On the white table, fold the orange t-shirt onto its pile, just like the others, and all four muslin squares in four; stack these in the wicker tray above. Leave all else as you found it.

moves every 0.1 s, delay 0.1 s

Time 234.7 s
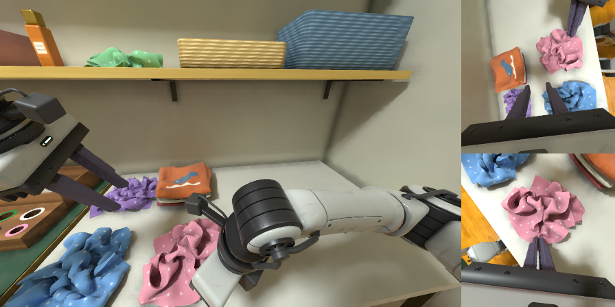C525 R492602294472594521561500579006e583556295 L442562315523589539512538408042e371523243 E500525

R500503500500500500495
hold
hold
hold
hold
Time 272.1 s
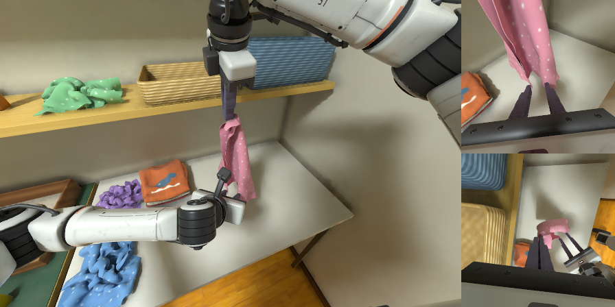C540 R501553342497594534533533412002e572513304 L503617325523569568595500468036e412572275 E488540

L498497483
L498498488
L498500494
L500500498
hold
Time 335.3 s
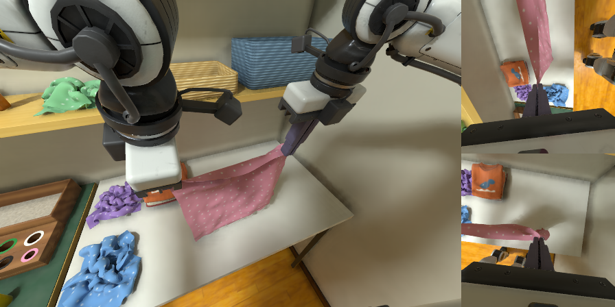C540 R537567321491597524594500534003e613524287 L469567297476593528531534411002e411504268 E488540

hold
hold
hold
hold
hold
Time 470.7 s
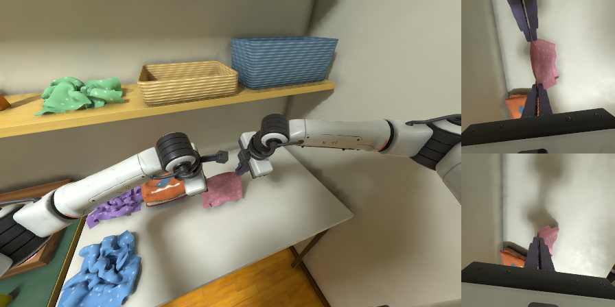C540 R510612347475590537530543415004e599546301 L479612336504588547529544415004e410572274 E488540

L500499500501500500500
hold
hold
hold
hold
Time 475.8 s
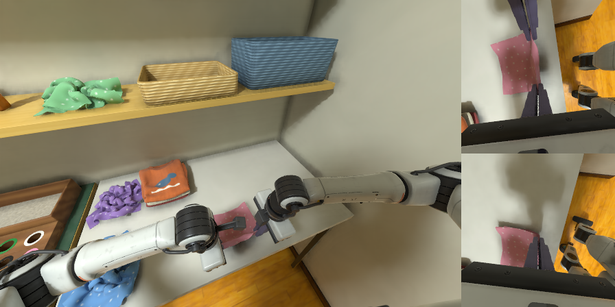C540 R525643305485598510533514407004e609565291 L493643294513597520533515407004e413593262 E488540

hold
R499499501 L500499501
R497493507501500500500 L497492507501500500500
R494484515503500501500 L494484515503500501500
R491475522504500502500 L491475522505500502500
R489469527506500502500 L490468527506500502500
R489465528507500502500 L489465527506500502500
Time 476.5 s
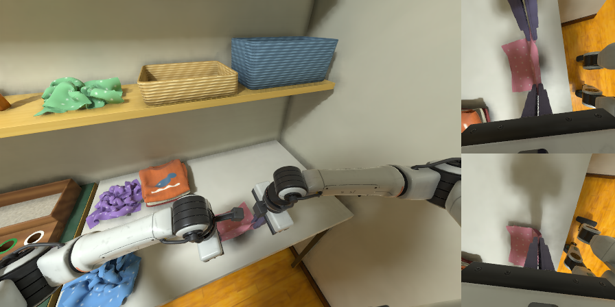C540 R523636311484598513533518407004e608562292 L491636301511596524532519407004e413589265 E488540

R488463527507500502500 L488463527507500503500
R488462526507500503500e493484508 L488462526508500503500
R487462526508500503500e494483507 L488461526508500503500e494471514
R488461524509500503500e494485506 L488460524508500503500e494468513
R489459521509500503500e495486505 L489459521509500503500e495464512
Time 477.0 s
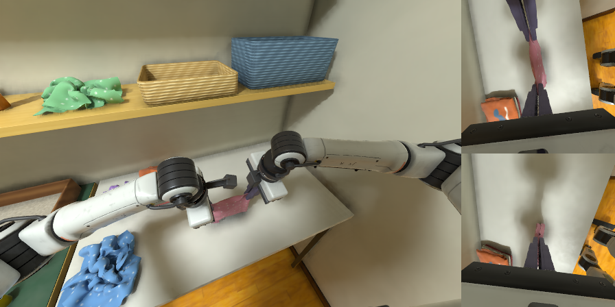C540 R517618325480595525532531410004e605554297 L485618314508593535531531410004e411576272 E488540

R491458515508500503500e498485503 L492459515509500503500e493464510
R494458509508500503500 L494458509509500503500e496461509
R495457505509500504500 L495456505508500503500e495459507
R496456504509500504500 L496455503508500503500e496455505
R497455503509500503500e501491501 L497455502509500504500e498452503
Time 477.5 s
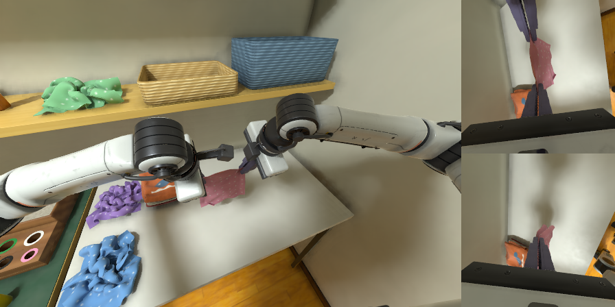C540 R512592333474587542530548418004e604546298 L480592323502586552529549418004e407555278 E488540

R496454502509500503500e499483500 L497455502509500504500e500451500
R496454502509500503500e499477500 L497454502508500503500e498452495
R497453502509501503500 L497453502508500503500e500458494
R497453502509500503500 L498452502509500503500e501457491
R496453503509500503500 L498453502509500503500e502462490
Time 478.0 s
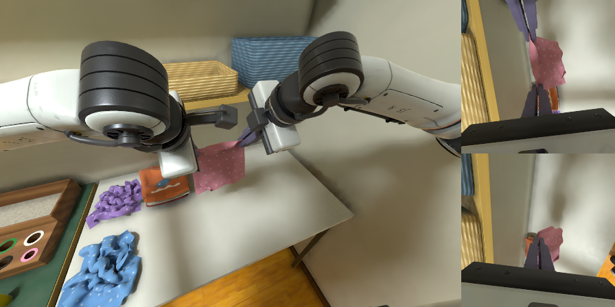C540 R511569335470578555527562426004e603536298 L479569324498577564525562426004e407529277 E488540

R496453503508500504500 L497453503509500503500e502469490
R496452503509500504500 L496452503509500503500e502465485
R497450504509500503500 L497449503509500503500e502466484
R497447504509500503500 L497447503509500503500e504473487
R496446504509500504500 L496446505509500504500
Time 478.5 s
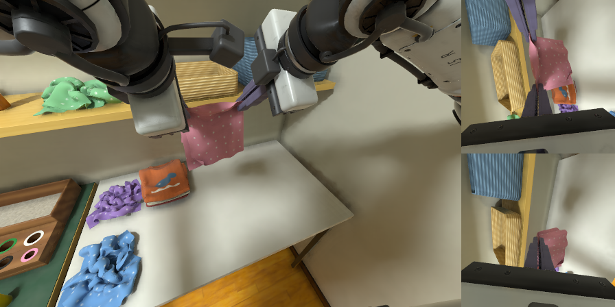C540 R508540336465565568522576439004e601526298 L477539325493563577521576439004e408510270 E488540

R496447505509500504500 L496446505509500504500
R495449506510500503500 L497448505509500503500
R495451507510500503500 L496452506510500503500
R495457508509500504500 L495457508510500503500
R495464510509500504500 L495463510510500503500
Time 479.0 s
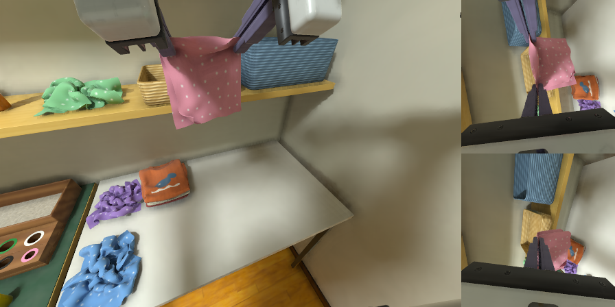C540 R506513339462552577518585451004e596516297 L475513328490551586517586451004e410499264 E488540

R493471515510500504500 L494471515510500504500
R490478522510500503500 L491478522509500504500
R486483534509500503500e492502504 L486483534509500503500
R483486544509500504500e488505507 L482486544509500503500
R482490547508500504500e487508509 L482490547508501502500
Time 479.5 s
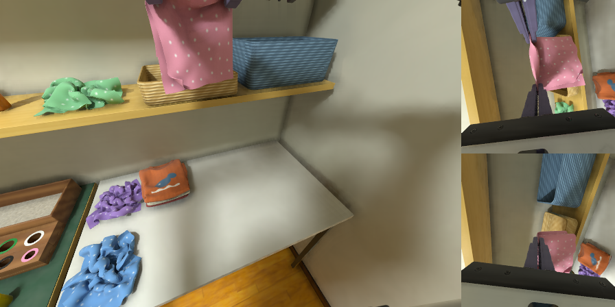C540 R501495350459534584512594468004e591514298 L470495339487533594511594468004e410497262 E488540

R483495545507500503500e486508509 L484494545507501502500
R484498542505500502500 L484498542505500502500
R485500542504500501500 L485500541503500501500
R485502542503500501500 L485501542503500500500
R485503541503500501500 L486502541503501501500
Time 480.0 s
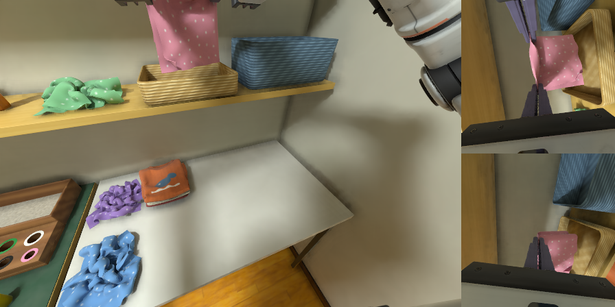C540 R492492375458524588508597477004e582517303 L462492364486523596507597478004e409503266 E488540

R488503532 L489503533502501501500
R492502522502500501500 L492502522502500500500
R496500510 L497501510
L500500503
hold
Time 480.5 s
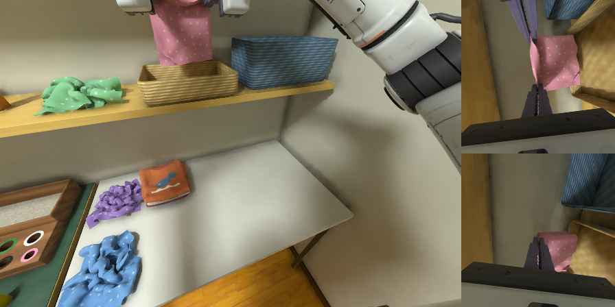C540 R487493390458521588507598481004e574519305 L456493379486520597507598481004e411507270 E488540

hold
hold
hold
R500500500
hold
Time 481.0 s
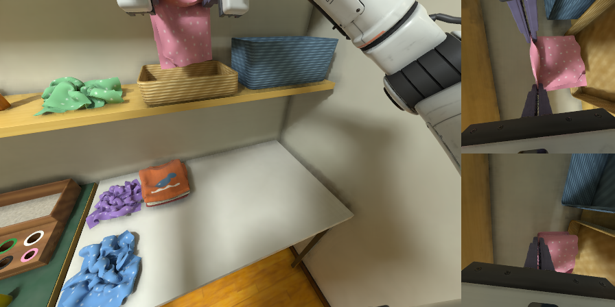C540 R487493390458520588507598481004e574520306 L456493379486520597507598481004e411507270 E488540

hold
hold
hold
hold
hold
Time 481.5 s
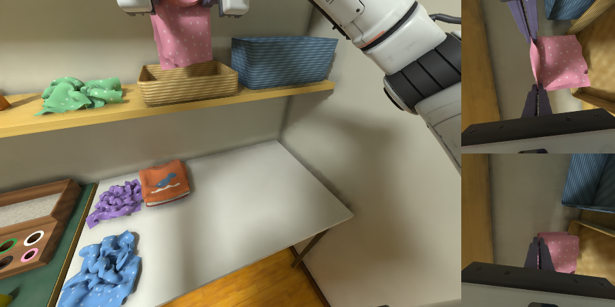C540 R487493390458521588507598481004e574520306 L456493379486520597507598481004e411507270 E488540

hold
hold
hold
hold
hold
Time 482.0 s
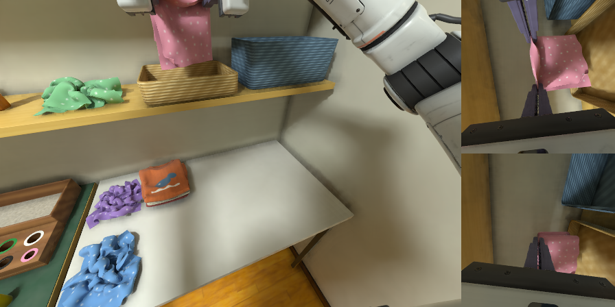C540 R487493390458521588507598481004e574520306 L456493379486520597507598481004e411507270 E488540

hold
hold
hold
hold
hold
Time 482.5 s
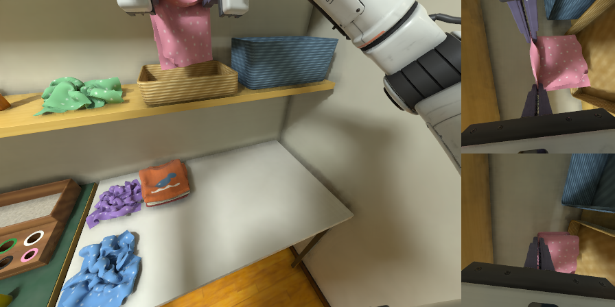C540 R487493390458521588507598481004e574520306 L456493379486520597507598481004e411507270 E488540

hold
hold
hold
hold
hold
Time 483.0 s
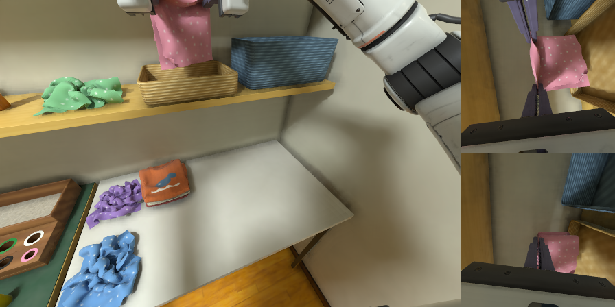C540 R487493390458521588507598481004e574520306 L456493379486520597507598481004e411507270 E488540

hold
hold
hold
hold
hold
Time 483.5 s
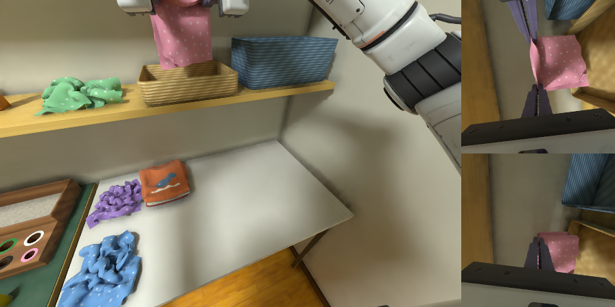C540 R487493390458521588507598481004e574520306 L456493379486520597507598481004e411507270 E488540

hold
R499500501
R497501505 L497501505
R495502510 L494502510
R492505515 L492505515
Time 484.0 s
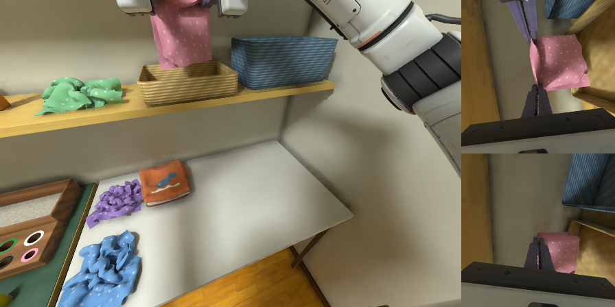C540 R486493391458521588507598481004e573520306 L456493380486520597507598481004e411508271 E488540

R491507517e489499501 L491507517
R491508516 L491508517
R493509514 L492509515
R493512512499500500500 L494511512499501500500
R494514511498500500500 L495514510498501499500
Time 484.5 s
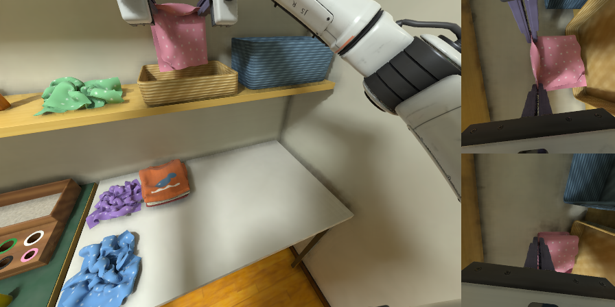C540 R482498400458521588507598480004e567520307 L451497389486520597507598481004e413511273 E488540

R495518509496500499500 L494518509497500499500
R497521507495500498500 L496520507495500498500
R499518502494500498500 L499519502494500498500
R501515495494500497500 L501515495494500498500
R505512487494500497500 L505512487493500498500
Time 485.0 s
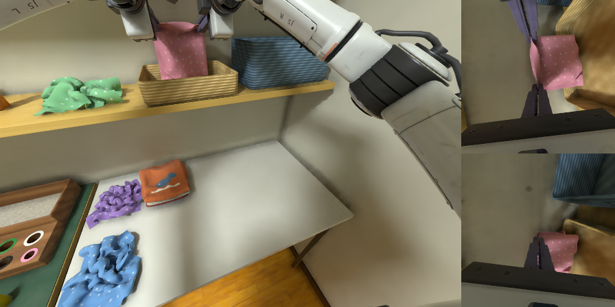C540 R480507404458529586509596473004e563522307 L449506393487528595509596473004e413514274 E488540

R507511482493500497500 L506511482492500497500
R507510482492500497500 L507511482492500497500
R506511484491500497500 L505512484492499497500
R505512486491500497500 L505512486491499497500
R505512487491500497500 L505511487491500497500
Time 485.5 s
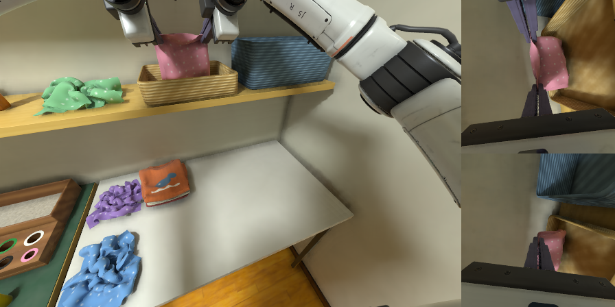C540 R483514395460543581515590460004e566521307 L452513385489541590514591460004e411513273 E488540

R504509490493500498500 L504509490493500498500
R502506493495500498500 L502507493495500498500
R501504497 L501504497
hold
R500501500
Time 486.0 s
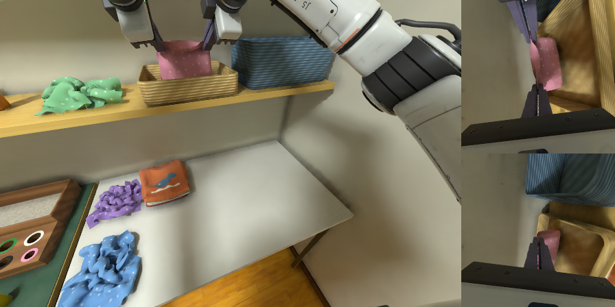C540 R485518391462553576518585450004e566520307 L454517380490552585517585450004e412512273 E488540

hold
R500500500
hold
L500501499
R501503497498500499500 L501503497498500499500
R502507493496500499500 L502506494496500499500
R503510490494500498500 L504510490494500498500
R505512488492500497500 L505512488493500497500
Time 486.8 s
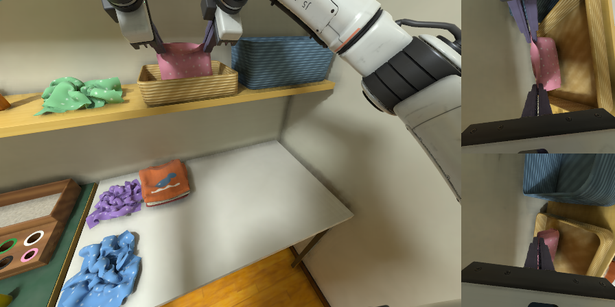C540 R485520389462555575518583448004e567520307 L454519378491554584518583448004e412513273 E488540

R505513488492500497500 L504514488492500497500
R504513488492500497500 L504514488492500497500
R504514488492500497500 L504514488492500497500
R505513488492500497500 L504513488492500498500
R504513489492500497500 L504513489492500497500
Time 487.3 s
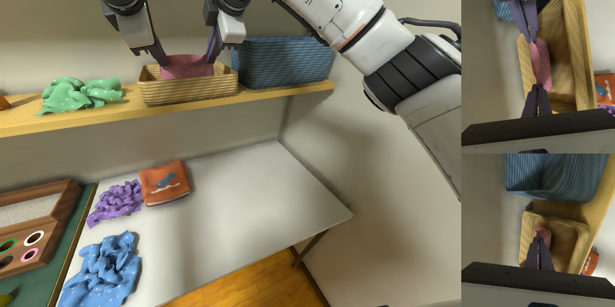C540 R487527383466567566523574436004e567520307 L456526372494566575522574437004e411513273 E488540

R504512490492500497500 L504513490492500497500
R503510492494500498500 L503510492494500498500
R502507494496500498500 L502506495496500499500
R501504497 L501503497
R500501499499500500500 L500502499499500500500
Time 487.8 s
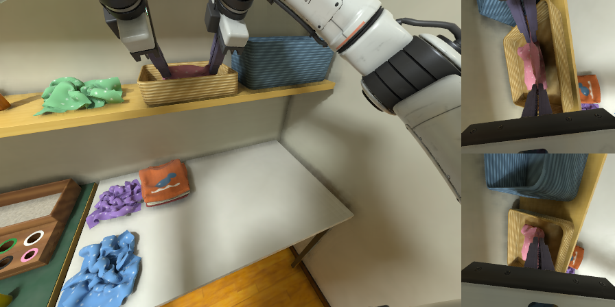C540 R489533378469576557526565428004e566520307 L458532367497574567525565428004e412514274 E488540

hold
L500500500
hold
R500499501 L500498501
R499494503502500501500 L499494503502500500500
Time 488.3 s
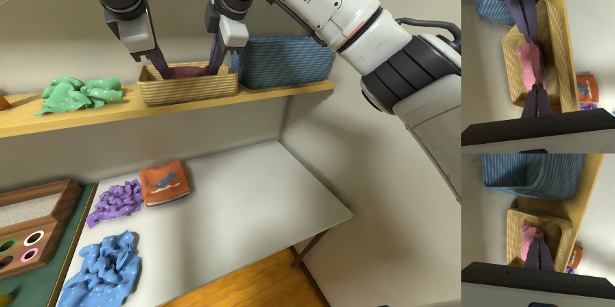C540 R489533377469576557526564428004e566520307 L458532367497575566525565428004e412514274 E488540

R498488506505500502500 L498488505505500501500
R497482509507500502500 L497482508507500503500
R496478510509500503500 L496478511509500504500
R495478512510500504500 L496478512510500503500
R495480513510500504500 L496479513510500503500
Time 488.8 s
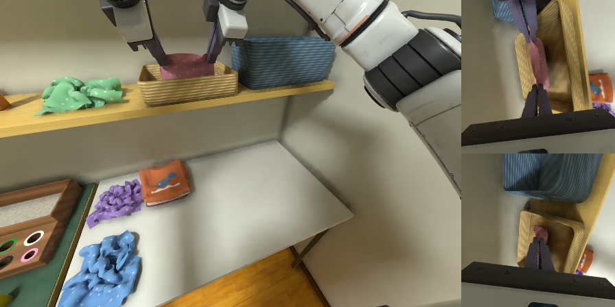C540 R488524382466568565523573436004e566519306 L457524371494566575522574436004e413512273 E488540

R495481513510500503500 L495480513510500504500
R495481513510500504500 L496481513510500504500
R495482512510500504500 L496483512510500503500
R496484513510500504500 L495484513510500503500
R495485514510500504500 L495484514510500504500
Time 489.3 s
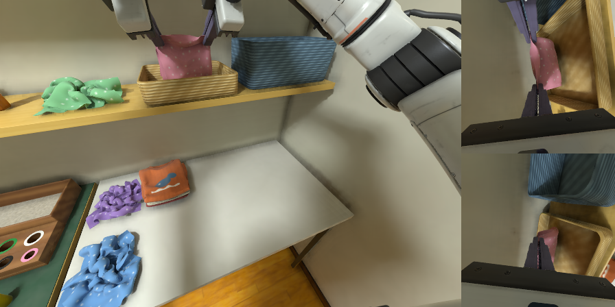C540 R485514389462552577517585451004e566518306 L454513378490551585517585451004e412510273 E488540

R494486514510500504500 L495485514510500504500
R494487515510500503500 L495487515510500503500
R494488516510500503500 L493489516510500503500
R492490519509500503500 L492490519509500503500
R491492520508500503500 L491491520508500503500
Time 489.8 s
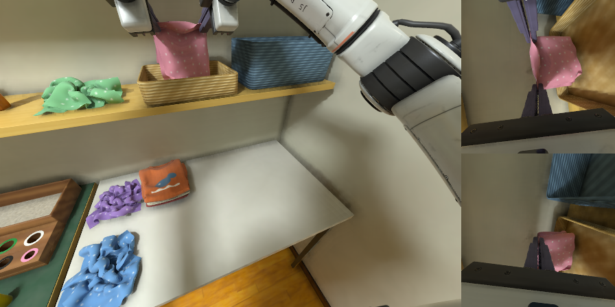C540 R482507398459535584512594467004e566520307 L451506387487534593511594468004e412512273 E488540

R492494516507500503500 L492494516507500503500
R494496511505500502500 L495496511505501502500
R498497506 L497498505
L499499501501500500500
hold
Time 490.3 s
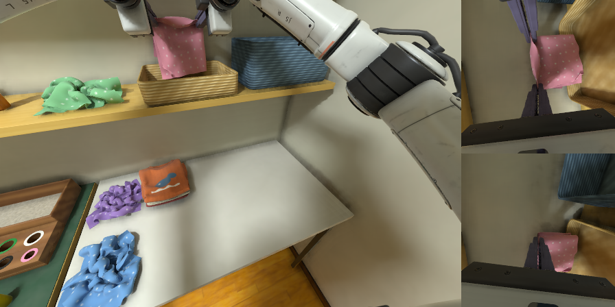C540 R479504404458526587509596475004e561522307 L448503393487525596508597476004e413514274 E488540

hold
hold
hold
hold
hold
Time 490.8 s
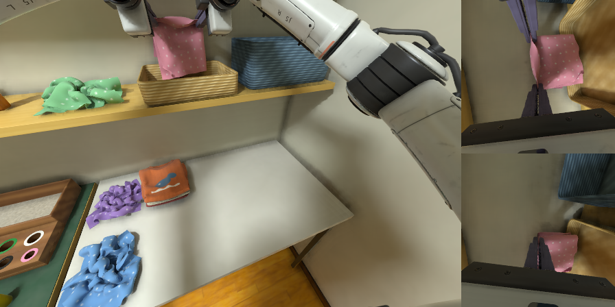C540 R479504404458526587509596475004e562522307 L448503393487525596508597476004e413514274 E488540

hold
hold
hold
hold
hold
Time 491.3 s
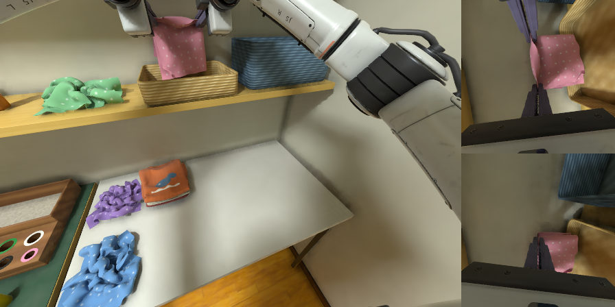C540 R479504404458526587509596475004e561522307 L448503393487525596508597476004e413514274 E488540

hold
hold
hold
hold
hold
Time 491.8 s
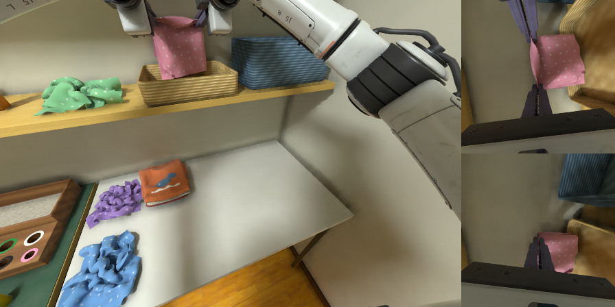C540 R479504404458526587509596475004e561522307 L448503393487525596508597476004e413514274 E488540

hold
hold
hold
hold
hold
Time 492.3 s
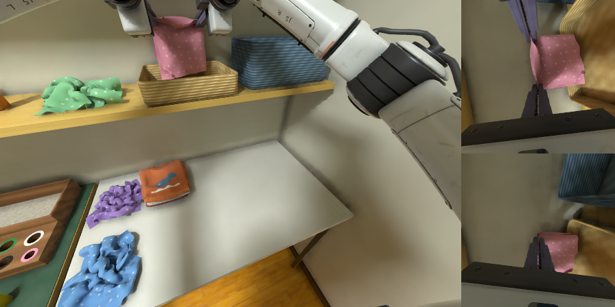C540 R479504404458526587509596475004e561522307 L448503393487525596508597476004e413514274 E488540

hold
hold
hold
R499502500499500500500 L500502500498500499500
R499505500496500499500 L500505500496500498500
R500508500494500498500 L500508500494500498500
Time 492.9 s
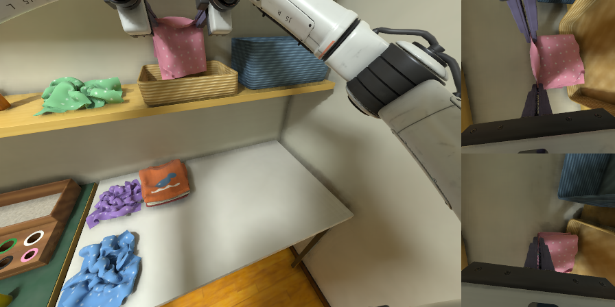C540 R479505404458527587509596474004e561522307 L448504393487526596509596475004e413514274 E488540

R500510500493500497500 L499510500493500498500
R500511500492500497500 L499511500492500497500
R500512498492500497500 L500512499492500497500
R502513495492500497500 L502513495492500497500
R503513492492500497500 L503513491492500497500
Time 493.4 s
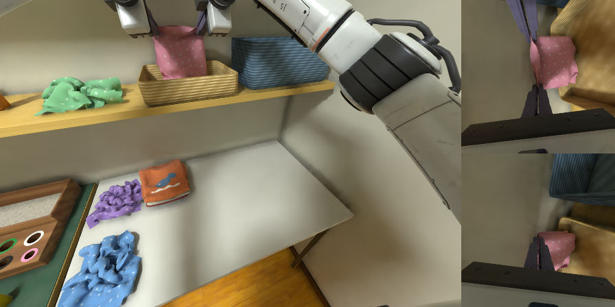C540 R479510404460541582514591461004e556520307 L448509393488540591513591462004e416513275 E488540

R505513487492500497500 L505513487492500497500
R506513484492501497500 L505514485491500497500
R506513485492500497500 L505513485492500497500
R505513486493500497500 L505513486493500498500
R505512486493500497500 L505513486493500498500
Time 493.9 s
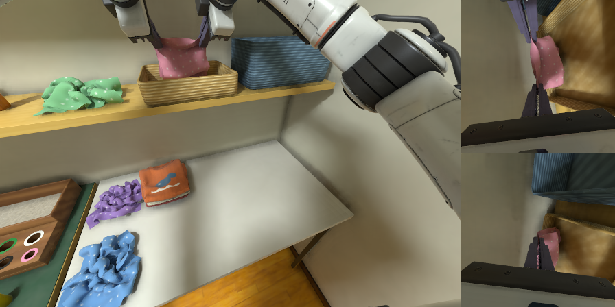C540 R481518397462555575518584448004e557519306 L450517386491553584518584449004e415513275 E488540

R506512486493500498500e507496499 L505513486494500498500
R506511486494500498500e507498500 L505512486494500498500
R505512486494500497500e505501500 L505512486494500498500
R505513486494500498500 L505511486494499497500
R505512486494500498500 L505511486494499497500
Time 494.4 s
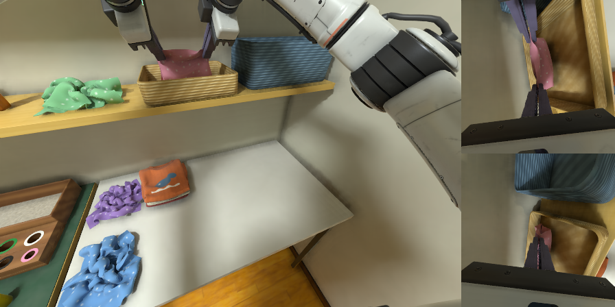C540 R484524389465564568522576439004e561519306 L453524378493563577520577439004e413513274 E488540

R505511486494500498500 L506511485494500498500
R506510485494500498500 L505511485494500498500
R506511485494500498500 L505511486494500498500
R505511486494500498500 L505511486494500498500
R504508489495500498500 L504508489495500499500
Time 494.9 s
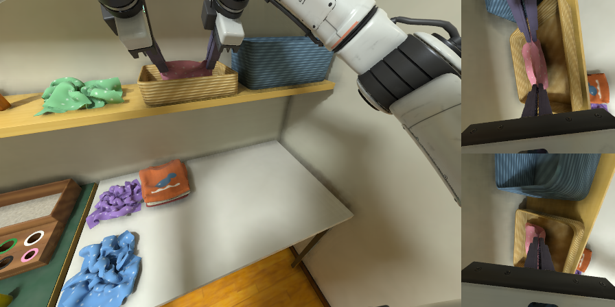C540 R487530381467572561524569431004e565520307 L456530370495571570524569432004e412514274 E488540

R503505492496500498500 L502505493497500499500
R501503496 L502503496498500499500
hold
hold
hold
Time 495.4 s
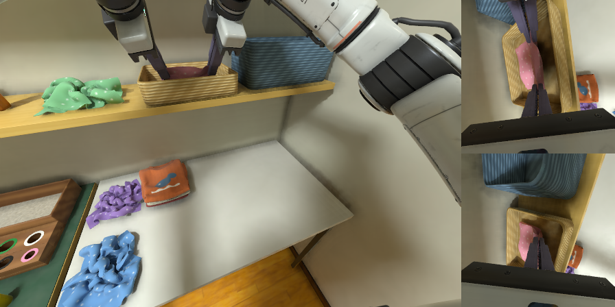C540 R488533377469576557526564428004e565520307 L457533366497575566525565428004e411514274 E488540

hold
R501499497 L501499498
R502498495 L502498495
R503497494 L502497493
R502497494 L502497494
R501498496 L501499497
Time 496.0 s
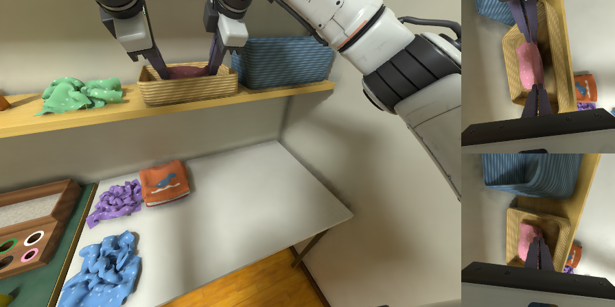C540 R489532375469576557525564428004e566520307 L458532364497575566525565428004e411514273 E488540

L501500499
hold
hold
hold
R500500500500500500514 L500500500500501500515
R500500500500500500512 L500500500500501500512
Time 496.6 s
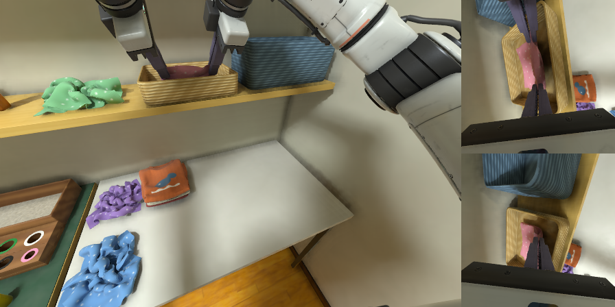C540 R489532375469576557525564428004e567520307 L458532364497575566525565428004e411514273 E488540

L500500500500500500500
hold
hold
hold
hold
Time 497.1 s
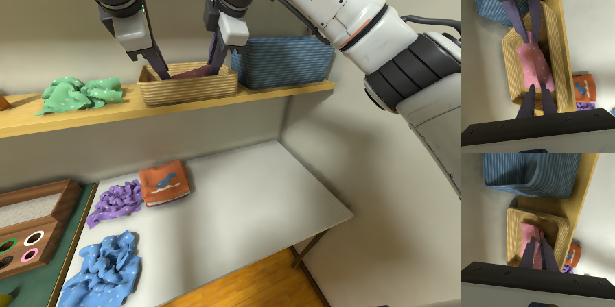C540 R489532375469576557525564428016e567520307 L458532364497575566525565428016e410514273 E488540

hold
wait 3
R501497497 L501497497501500500500
R502493494501500501500 L502493494
R503489492502500501500 L502489491502500501500
R504487490503500501500 L504487490503500501500
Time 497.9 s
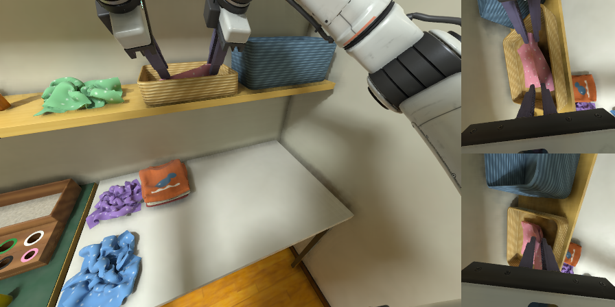C540 R490530373469575558525565428016e568519306 L459529362497574567525566429016e410513273 E488540

R504487489503500501500 L504487490503500501500
R504487490503500501500 L503486489503500501500
R504486490503500501500 L503486489503500501500
R504486489503500501500 L504487489503500501500
R504487488502500501500 L505488489502500501500
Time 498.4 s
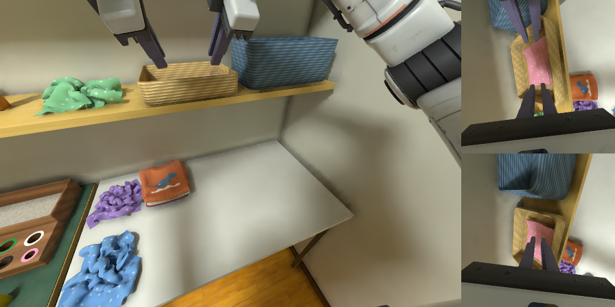C540 R492522367467571562524570433016e572517305 L461522356495569572523571433016e409510270 E488540

R505488488502500501500 L505488488501500501500
R504488488 L505488488501500501500
R504489488502499500500 L505488487502500501500
R505489487 L505489487502500500500e500491493
R505489488501500501500 L504489488502500500500
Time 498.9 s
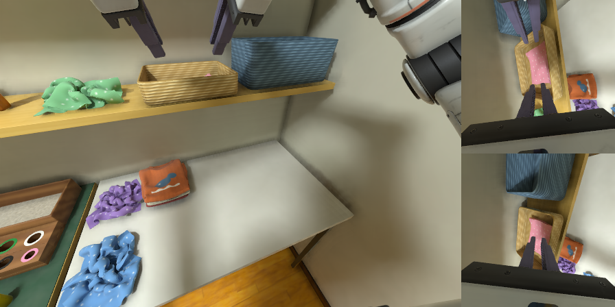C540 R494516360466568565523573436016e576515303 L463515349494567574522573436016e409506268 E488540

R503491490501500501500 L503491490
R502495493501500500500 L502495493501500501500
R501498497 L501498497
hold
hold
